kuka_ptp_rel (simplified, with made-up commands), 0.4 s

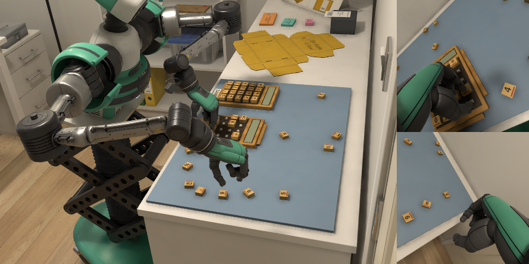R joints 116 82 -93 94 107 -63 -24, 549 -396 152, 1 0 -100, 83 55 1, 15, tips 14 26 125, 15 68 125, 7 44 74, -10 40 66, -21 39 59. L joints 106 18 -96 127 62 -94 109, 362 -50 55, -15 -1 -99, -99 0 15, 12, tips 15 -26 124, 16 -63 124, 6 -43 74, -10 -41 65, -22 -39 59. Torso joints 157. Base. Camera 803 -1206 844, -31 78 -55, 95 31 -9

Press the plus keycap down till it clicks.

R: PTP_REL {A1 0.10, A2 0.11, A3 0.07, A4 0.17, A5 -0.05, A6 -0.09, A7 0.10}
R: GRIP(14.6)
L: PTP_REL {A1 0.73, A2 0.18, A3 1.54, A4 0.35, A5 1.51, A6 -0.94, A7 -0.37}
L: GRIP(15.8)
L: SET_index({index_x -0.8, index_y -3.0, index_z -0.1})
L: SET_ring({ring_x 0.0, ring_y 1.0, ring_z 0.7})
